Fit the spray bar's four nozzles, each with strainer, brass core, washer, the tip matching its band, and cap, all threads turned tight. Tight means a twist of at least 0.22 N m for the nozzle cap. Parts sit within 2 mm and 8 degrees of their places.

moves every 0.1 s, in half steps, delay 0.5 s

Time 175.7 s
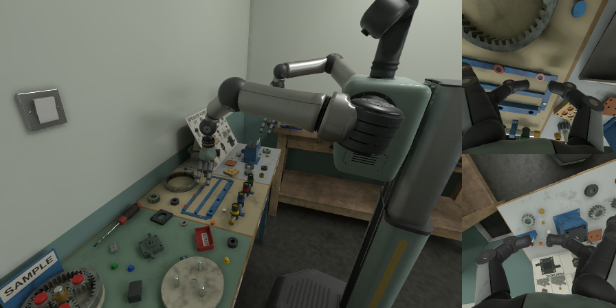C524 R561589544500600499444500417022t500479629i523602629m500519630r477602629e632501549 L477624475500600500519500598028t500524629i523398629m500478631r477398630e503521411

hold
hold
hold
hold
hold
L501498497
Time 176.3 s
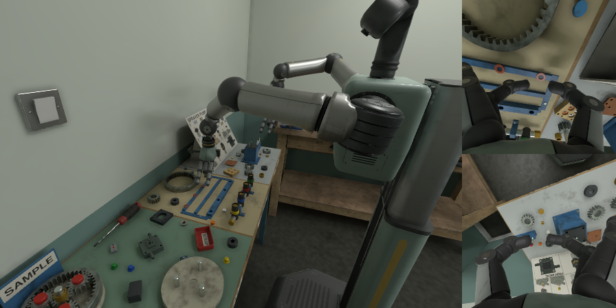C524 R561589543500600500444500417022t500479629i523602629m500519630r477602629e632501549 L477624475500600500519500598028t500524629i523398629m500478631r477398630e503521411

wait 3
L503502497
L504506498
L504508500
L503508501
L502510499
L503510497
L502508495
L500508496
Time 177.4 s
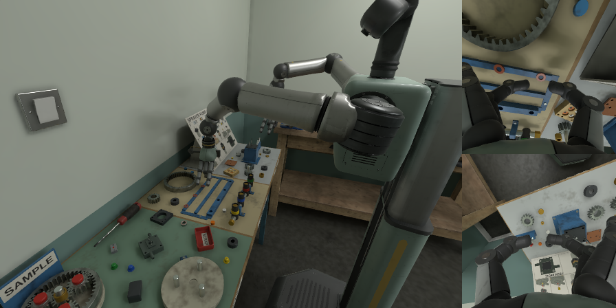C524 R561589543500600500444500417022t500479629i523602629m500519630r477602629e632501549 L477625475500600500519500598028t500524629i523398629m500478631r477398630e503521411

L501508497
L501506497
L501504497
L501504497
hold
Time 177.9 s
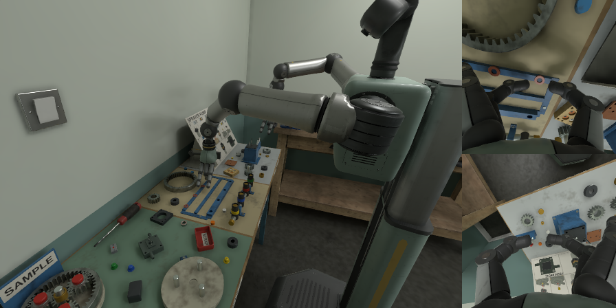C524 R561589543500600500444500417022t500479629i523602629m500519630r477602629e632501549 L477628475500600500519500598028t500524629i523398629m500478631r477398630e503523412

L503502497
L503502497
L501498497
hold
hold
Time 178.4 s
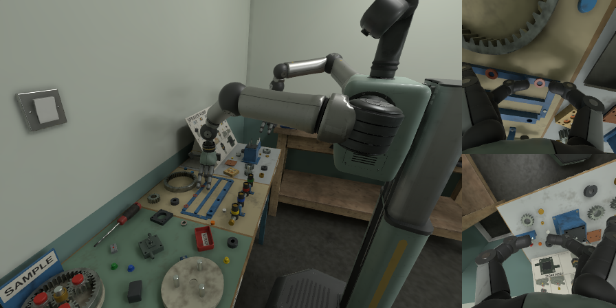C524 R561589543500600500444500417022t500479629i523602629m500519630r477602629e632501549 L477630475500600500519500598028t500524629i523398629m500478631r477398630e504525412

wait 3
Lt500497500m500501500
L502498495t500494500m500505500
Lt500494500
Lm500505500
Lt500497500m500505500
Lt500498500m500505500
Lt500497500m500505500
Lt500497500m500505500
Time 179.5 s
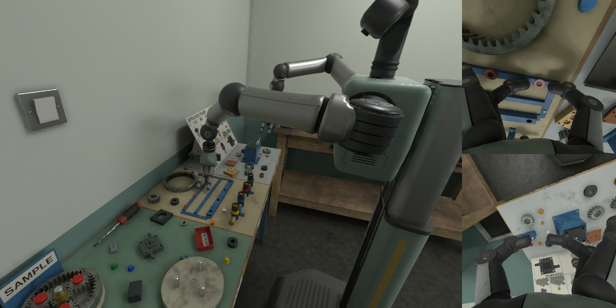C524 R561589543500600500444500417022t500479629i523602629m500519630r477602629e632501549 L477630475500600500519500598025t500522629i523398629m500479631r477398630e503525412

Lt500496500m500505500
Lt500500499i500501501m500502499r500501500
L501500497i500502502m500502498r500502502
Li500503502r500502502
Li500503502r500505504
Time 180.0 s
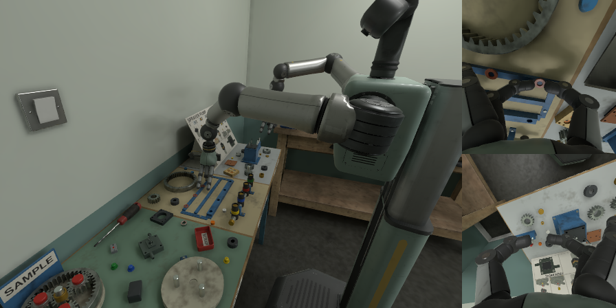C524 R561589543500600500444500417022t500479629i523602629m500519630r477602629e632501549 L477630475500600500519500598013t500517629i523398629m500487631r477398630e503525412

Li500502502r500503502
Lt500498499i500504503m500502499
Lr500502501
Li500502502r500502502
Li500502501
